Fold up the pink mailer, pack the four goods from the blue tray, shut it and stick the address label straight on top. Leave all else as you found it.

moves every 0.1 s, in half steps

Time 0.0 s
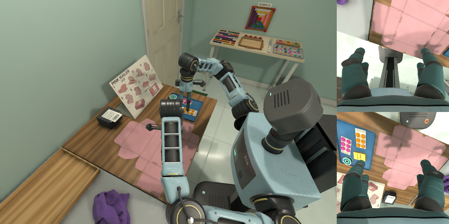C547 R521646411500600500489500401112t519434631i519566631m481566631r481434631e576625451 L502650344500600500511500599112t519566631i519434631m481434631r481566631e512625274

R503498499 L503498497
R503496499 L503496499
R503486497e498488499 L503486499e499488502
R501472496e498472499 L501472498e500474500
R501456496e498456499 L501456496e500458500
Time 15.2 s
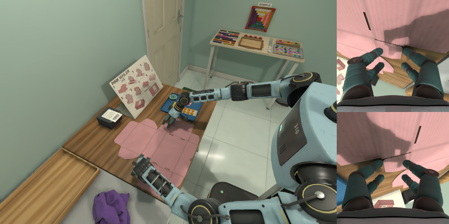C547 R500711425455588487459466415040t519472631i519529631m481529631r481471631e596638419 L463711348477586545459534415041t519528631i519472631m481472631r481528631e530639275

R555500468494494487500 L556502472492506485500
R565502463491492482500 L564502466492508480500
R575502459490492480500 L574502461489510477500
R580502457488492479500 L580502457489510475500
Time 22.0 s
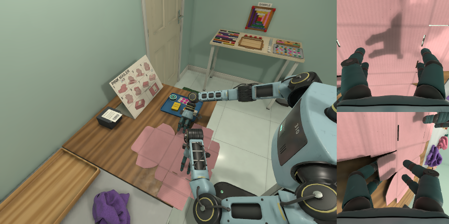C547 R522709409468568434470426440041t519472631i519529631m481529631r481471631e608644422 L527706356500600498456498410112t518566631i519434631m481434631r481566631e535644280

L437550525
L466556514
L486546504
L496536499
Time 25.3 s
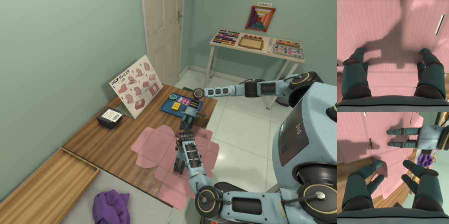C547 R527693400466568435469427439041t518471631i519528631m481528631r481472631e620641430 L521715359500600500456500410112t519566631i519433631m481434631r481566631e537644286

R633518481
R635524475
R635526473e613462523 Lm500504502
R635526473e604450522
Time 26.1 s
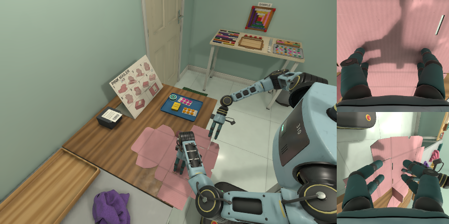C547 R569703393466568435470426439041t518472631i519528631m481528631r481472631e654630437 L521715359499600500456499410112t519567631i519434631m481434631r481567631e537644286

R541590478
R506564458
R485520449 Lt500497501
R482474454
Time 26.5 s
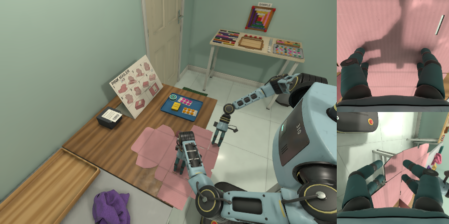C547 R574715388467567434470426440041t518472631i519528631m481528631r481472631e655636433 L521715359500600499456499410112t519566631i519434631m481434631r481566631e537644286

R482444465 Li500505503r500497502
R483430469
R481430462 Lt500497501
R474438451r500501500 Li500505502
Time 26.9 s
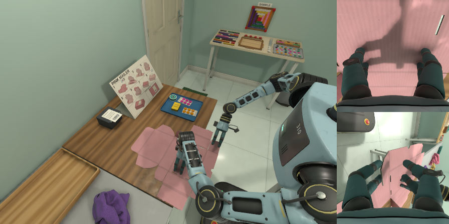C547 R571705382467568434470426439041t518471631i519528631m481528631r481471631e654633435 L521715359500600499456499410112t519566631i519434632m481434631r481566631e537644286

R470454439 Lm500504502
R464470431 Lr500497501
R463494429
R464516429r500502500e460550474
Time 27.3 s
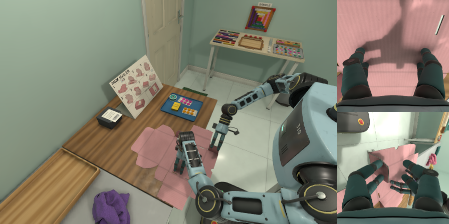C547 R566699372467568434470426440041t518471631i519528631m481528631r481471631e651636434 L521715359500600500456499410112t519566631i519434631m481434631r481566631e537644286

R468538437t500501500
R475556448r500501500 Lt500497500
R481554462
R490538480
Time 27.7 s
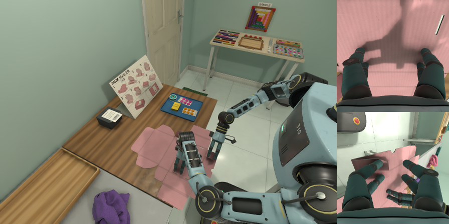C547 R561707363467567434470426440040t518472631i519528631m481528631r481472631e645645429 L521715359500600500456500410112t519566631i519434631m481434631r481566631e537644286

Rr500499500 Lt500497501
Li500506501
Lt500498501m500505501
Lr500497500
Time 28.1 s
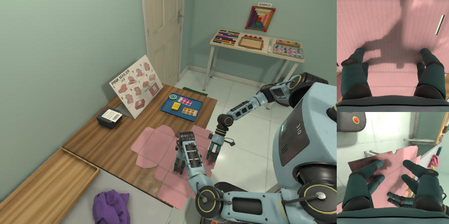C547 R560709362467567434470426440040t518472631i519528631m481528631r481473631e644646428 L521715359499600500456500410112t519565631i519434631m481434631r481566631e537644286

R501494503t500499500
R513466525
R527434553r500498501 Lr500497501
R538412576 Lm500505502
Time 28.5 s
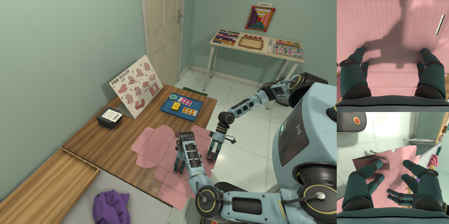C547 R562704365467568434470426440040t518472631i519528631m481528631r481472631e647642431 L521716359500600500456499410112t519566631i519434630m481434630r481566630e537644286

R540410589 Lt500498502i500506503r500497502
R536438602
R531476618r500501499
R527510627
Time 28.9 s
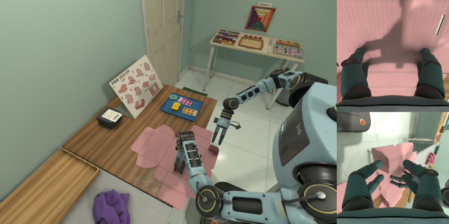C547 R569693382467568434470426439041t518472631i519528631m481528631r481471632e654627438 L521715359500600499456499410112t519566632i519434631m481434631r481566631e537644286

R523530634 Li500505502m500504502
R521540633
R520550629 Lt500498500
R519570607 Lm500504502
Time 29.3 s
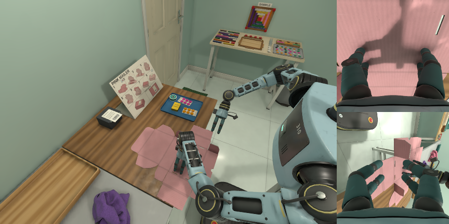C547 R572699404467567434470426440041t518472631i519528631m481528631r481472631e656624439 L521715359500600499456499410112t519566632i519434631m481434631r481566631e537644286

R513592576
R501594530
R487578487 Lm500504502
R478536459
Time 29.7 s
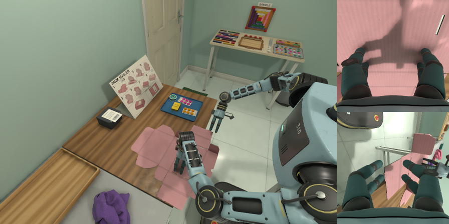C547 R573713412467566433470425441041t518472631i519528631m481528631r481472631e653633435 L521715359500600500456500410112t519566631i519434631m481434631r481566631e537644286

R473492449e491502501
R477444455e503470518
R484412465
R484396467
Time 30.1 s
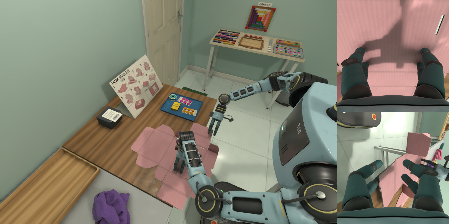C547 R570708405467568434470426440041t518472631i519528631m481528631r481471631e653631437 L521715359500600500456500410112t519566631i519434631m481434631r481566631e537644286

R480394460 Lr500496502
R472400444r500501500
R466410432 Li500505502
R459424419r500503500 Lm500504501r500496501
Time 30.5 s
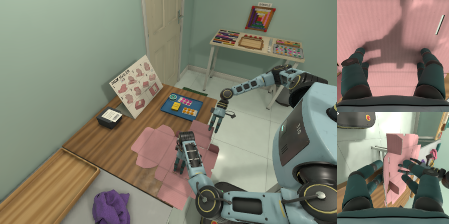C547 R566691397467568434470427439041t518472631i519528631m481528631r481470631e654624440 L521715359499600500456499410112t519566631i519434631m481434631r481566631e537644286

R454438411
R450454403r500504500
R447470398
R447490394r500504500
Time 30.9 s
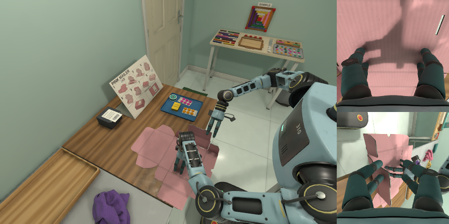C547 R558683382467568434470426440041t518472631i519528631m481528631r481471631e648630439 L521715359500600500456499410112t519566631i519434631m481434631r481566631e537644286

R449500399
R464490429
R481470462
R496452488
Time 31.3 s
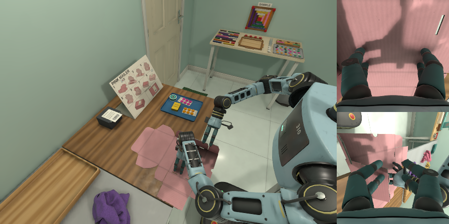C547 R552681369467568434470426440041t518472631i519528631m481528631r481473631e640637435 L521715359500600500456499410112t519566631i519434631m481434631r481566631e537644286

R500448500
R501460503r500501499e498480512
R500478500
Rr500499500 Lt500499501
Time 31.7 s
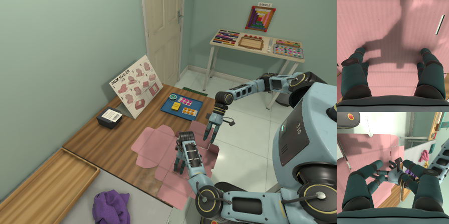C547 R552674369467568434470426440041t518472631i519528631m481528631r481474631e639635437 L521715359500600500456499410112t519566631i519434631m481434631r481566631e537644286

Rr500498500 Lm500504502
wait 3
Lr500497502
R496502501
hold
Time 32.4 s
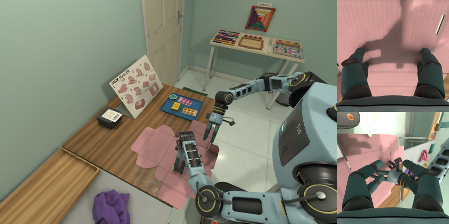C547 R552674369467567434470426440041t518472631i519528631m481528631r481472631e639635437 L521715359500600500456499410112t519566631i519434631m481434631r481566631e537644286

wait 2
Lr500496501
Li500504502
hold
R505506491508500496500t500488500i500512500m500512500r500488500 L490506492500498500500t500488500i500513501m500513500r500487500
R513516479520500490500t500476500i500524500m500524500r500476500 L472486489508498496500i500512500m500512500r500488500
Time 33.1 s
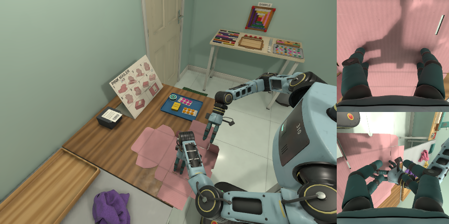C547 R552674369467568434470427439046t518469631i519531631m481530631r481470631e639635437 L521715359500600500456500410112t519565631i519434631m481434631r481565631e537644286

R519524468531500483500t500467500i500533500m500534500r500466500 L454472479518500491500t500489500i500512500m500512500r500488500
R524528459539500479500t500474499i500528499m500528499r500472499 L445466469528500486500t500489500i500511500m500512500r500489500
R526528458542500480500r500483499 L444468460535500482500t500489500i500511500m500511500r500489500
R527528456543500478500 L445474456538500481500t500489500i500511500m500511500r500489500
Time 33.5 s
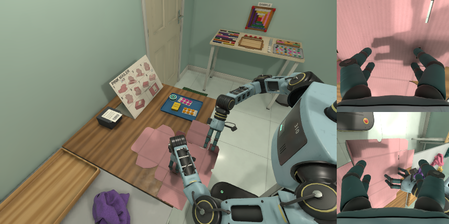C547 R555679364475582449463443427112t518435631i519563631m481563631r481437631e632638435 L513711355506599512456514411083t519548631i519450631m481450631r481550631e534643277

R528530459543500478500r500497500 L445476456540500482500t500489500i500511500m500511500r500489500
R526530460543500478500i500501500 L442478458540500482500t500489500i500511500m500511500r500489500
R525532462543500478500 L442478458538500481500t500489500i500511500m500511500r500489500
R526534460543500478500 L442478458538500481500t500490500i500511500m500512500r500489500
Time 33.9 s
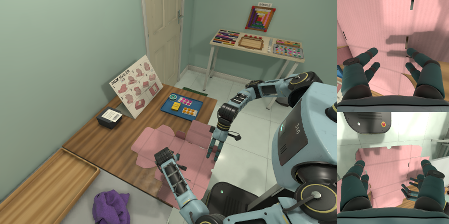C547 R559685358486594470457467416112t518434631i519566631m481566631r481434631e620643429 L504707349517593534459538417056t519535632i519463632m481463631r481537631e534643266

R526540460545500479500 L445478456537500483500t500495500i500505500m500505500r500495500
R526552460542500480500 L444478458539500483500t500497500i500505500m500505500r500495500
R524570466537500483500 L444480458540500482500t500493498i500509498m500509498r500491498
R519588475527500488500 L443482456538500481500t500484495i500523493m500523493r500477493
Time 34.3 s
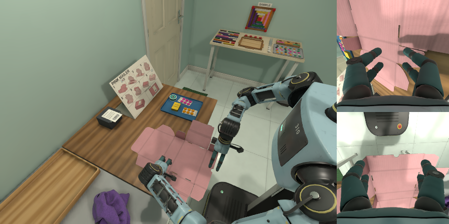C547 R564693352497600493455493411112t518434631i519566631m481566631r481434631e609648418 L495703342527581553464559428041t519527631i519471631m481471631r481529631e534642262

R513602485 L443496449535500484500t500501500i500501500m500501500r500499500
R508608494507498498500 L444518439527500488500m500494502
R504596499 L459532444520500492500m500489503r500511503
R504572501 L478528463
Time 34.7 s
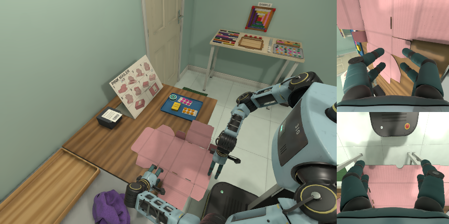C547 R565710351500600501455501411112t518434631i519566631m481566631r481434631e609652413 L485705334533568566470574439038t519527631i519474631m481474631r481526631e532641266

R504548501 L494520485
R502532501 L503512499r500501500
R502528501 L505508504
R502526501 L505508504
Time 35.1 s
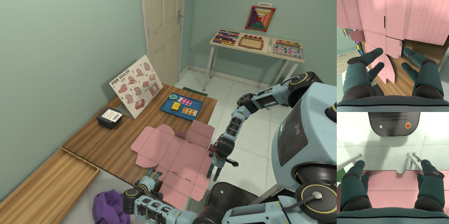C547 R565717351500600501456501410112t518434631i519566631m481566631r481434631e610653411 L484708332533566567470575441040t519528631i519472631m481472631r481528631e532641270

R502528501 L505508504
R502528501 L505508504
R502522501500500500500 L509504511
R502514501m500500501 L515502526
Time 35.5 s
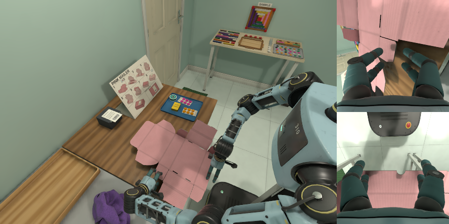C547 R565721351500600501455501410112t518434631i519566631m481566631r481434631e610654411 L485709333533566567470575441040t519528631i519472631m481472631r481528631e532641271

L522500537
L527498545
Rm500499500 L523498539
L516498527
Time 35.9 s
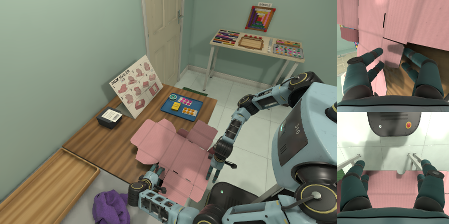C547 R565722351500600500455501410112t518434631i519566631m481567631r481434631e610654410 L488709339533567567470574440040t519528631i519472631m481472631r481528631e533642272

L509498511
Rm500499500
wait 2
Rm500498501
hold
R504498501
